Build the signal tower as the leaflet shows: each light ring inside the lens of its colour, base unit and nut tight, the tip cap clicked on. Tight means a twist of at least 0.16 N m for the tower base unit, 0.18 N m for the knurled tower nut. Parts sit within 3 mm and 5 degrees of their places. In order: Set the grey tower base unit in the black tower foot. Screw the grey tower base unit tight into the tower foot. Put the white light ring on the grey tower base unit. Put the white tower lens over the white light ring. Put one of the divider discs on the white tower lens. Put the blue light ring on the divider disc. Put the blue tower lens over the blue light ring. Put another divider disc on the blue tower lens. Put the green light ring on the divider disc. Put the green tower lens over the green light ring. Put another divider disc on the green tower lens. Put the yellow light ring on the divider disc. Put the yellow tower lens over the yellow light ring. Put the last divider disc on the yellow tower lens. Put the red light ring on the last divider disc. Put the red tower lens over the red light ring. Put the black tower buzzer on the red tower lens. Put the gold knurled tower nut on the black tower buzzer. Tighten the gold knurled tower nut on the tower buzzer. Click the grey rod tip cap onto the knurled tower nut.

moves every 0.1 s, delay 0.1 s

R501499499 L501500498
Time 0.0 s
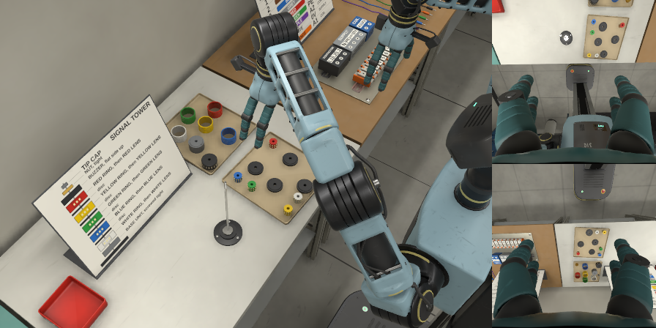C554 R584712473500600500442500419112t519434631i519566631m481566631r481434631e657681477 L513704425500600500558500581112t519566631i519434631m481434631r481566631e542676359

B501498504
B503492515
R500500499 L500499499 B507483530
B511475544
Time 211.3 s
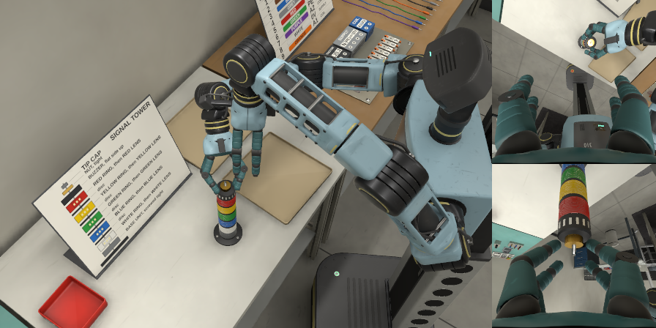C554 R489766425513574434598500519035t518474631i519525631m481525631r481475631e544745502 L503704409500600500508500600112t519566631i519434631m481434631r481566631e561675367

Rt500512500i500487500m500488500r500512500
Rt500512500i500487500m500488500r500512500
R501500500t500502499i500495498m500498499r500503499
Rt501504497i500490495m500495497r500505497
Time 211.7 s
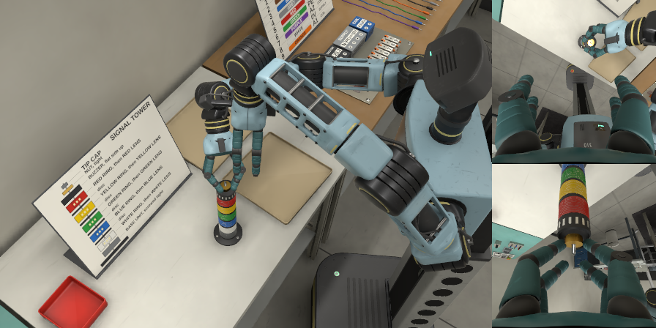C554 R489766425513574435598499519021t518482632i519519632m481515631r481485631e544745502 L503704409500600500508500600112t519566631i519434631m481434631r481566631e561675367

Rt501505497i500490495m500495497r500505497
R501500500500501501500t500511497i500484495m500488496r500512496
R501500500500506501500t500511497i500483495m500490497r500511497
R501500500500513501500t500512497i500482494m500491497r500509497
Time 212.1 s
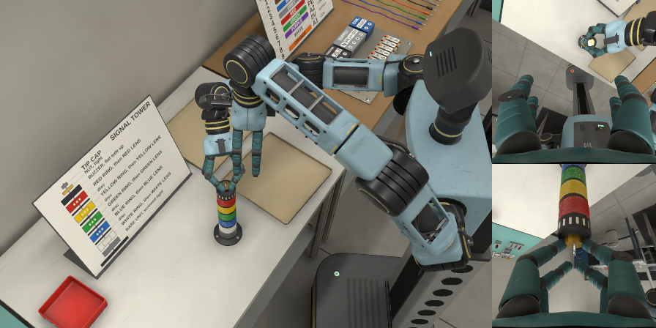C554 R489766425512575434598500518019t518483631i519518631m481507627r481493628e544745502 L503704409501600500508500600112t519566631i519434631m481434631r481566631e561675367

R501500500500520500500t500512496i500480493m500494498r500506497
R501500500500524500500t500513495i500479492m500493497r500507496
R500500500499529500500t500515495i500478492m500492497r500508496
R500500500499532500500t501516494i500478491m500491496r500509496
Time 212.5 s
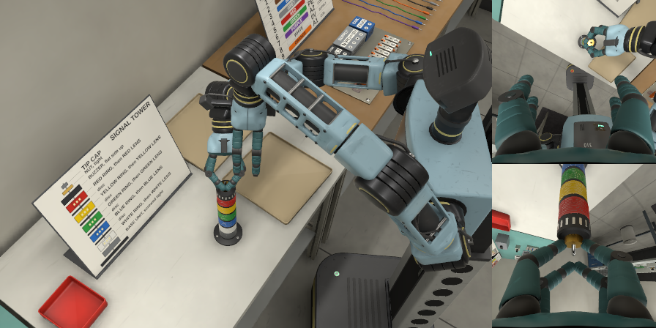C554 R488766425496575434600500494020t518482631i519517631m481506627r481494627e546747509 L503704409501600500508500600112t519566631i519434631m481434631r481566631e561675367

R499500500499536500500t501517493i500477490m500490495r500510495
R499500501500537500500t501518492i500475490m500489494r500511494
R500500503500538500500t501519492i500475489m500488493r500512493
R501500504500538500500t501519492i500474489m500487493r500514493
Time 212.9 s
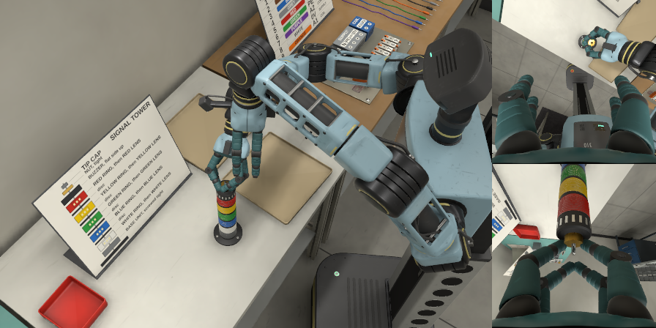C554 R487766424471575440590500457018t518482631i519516631m481506627r481495627e549747515 L502704408501600500508500600112t519566631i519434631m481434631r481566631e561675367

R501500503499538501500t501520491i500473487m500486492r500515492
R500500502500538500500
R500500501500537500500t501521491i500471486m500484491r500516491
R499500501500538500500t501523490i500470485m500483490r500517490
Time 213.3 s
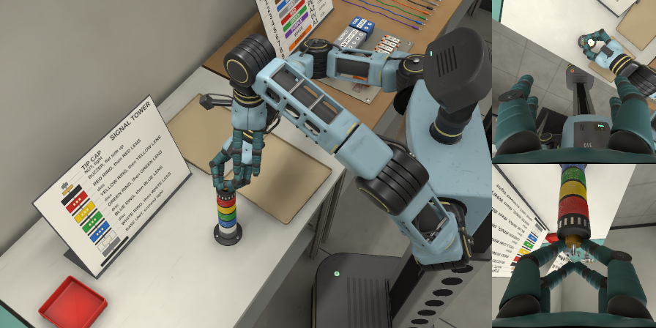C554 R487766426450575457565500424019t517482631i519517631m481506627r481495627e549745515 L503704409501600500508500600112t519566631i519434631m481434631r481566631e561675367

R500500501500538501500t501524489i500469484m500482489r500518489
R498500501500538501500t501525488i500468483m500481488r500519488
R497500499500534501500i500466482m500480488r500520487
R496500499500529501500i500465481m500479486r500521486
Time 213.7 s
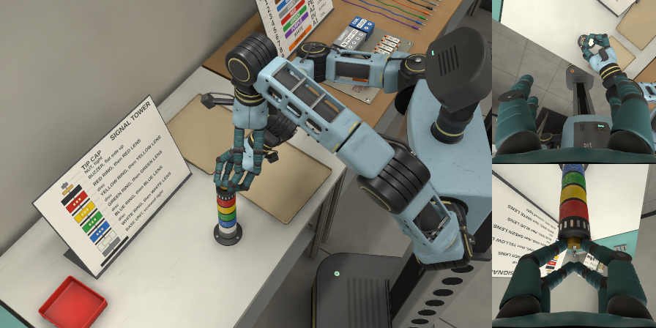C554 R487766427437575480531500405016t518484631i519516631m481505627r481495627e546744508 L503704409500600500508500600112t519566631i519434631m481434631r481566631e561676368

R495500499500526501500t501524488m500478486r500522486
R494500499500522501500i500464479m500477485r500523485
R492500499500516501500t499517492i500470484m500482489r500518489
Rt499516493i500472485m500483490r500517490
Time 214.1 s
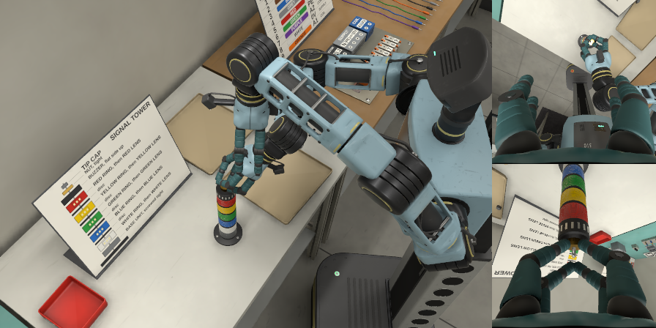C554 R488766427434575496507500400009t519487629i519513630m481505627r481495627e543744501 L504703409500600500508500600112t519566631i519434631m481434631r481566631e561676368

R492500500t499516493i500474486r500516490
Rt499512495i500480490m500489494r500511494
Rt499508498i500486495m500495498r500505498
Rt500504499i500492498m500501501r500499500
Rt500503499i500496499
